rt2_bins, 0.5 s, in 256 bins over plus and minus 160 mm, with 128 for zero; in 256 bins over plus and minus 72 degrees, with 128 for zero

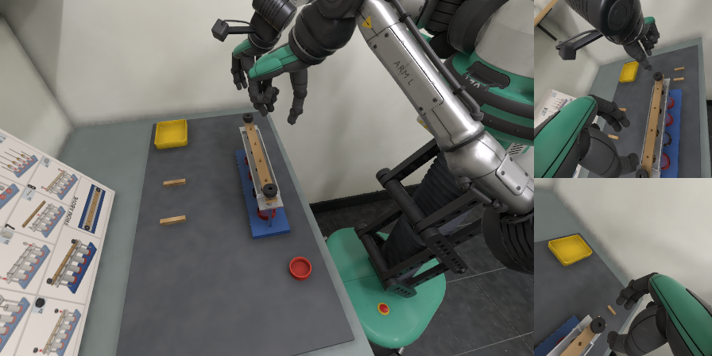R 535 -225 238, 0 -1 -100, 31 -95 1, 40, tips 15 20 124, 24 74 126, 6 75 125, -10 40 67, -21 39 60. L 508 -7 295, 0 1 -100, -63 78 1, 40, tips 15 -20 124, 24 -74 126, 6 -75 125, -10 -40 66, -21 -39 60. Base. Camera 619 401 551, -15 -69 -71, -98 21 0

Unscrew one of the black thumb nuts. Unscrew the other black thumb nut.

0 127 130 100 128 128 126 162 128 130 128 128 128 128 128 128 128 128 128 127 128 128 128 139 150 118 128 128 60 162 128 126 128 128 128 128 128 128 128 128 128 127 128 128 128 128 128 128
